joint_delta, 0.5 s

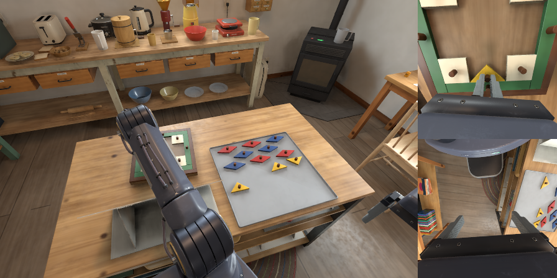R joints -45 24 -4 87 -13 83 45, 377 3 398, 0 0 -100, 0 100 0, 110. L joints 97 53 8 49 -6 59 63, 28 789 47, 0 0 -100, -44 -90 0, 12. Torso joints 586. Base. Head 62 46. Camera 9 72 801, 33 61 -72, 88 -47 0

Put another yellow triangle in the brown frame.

L500491499504500505500515 B500500500
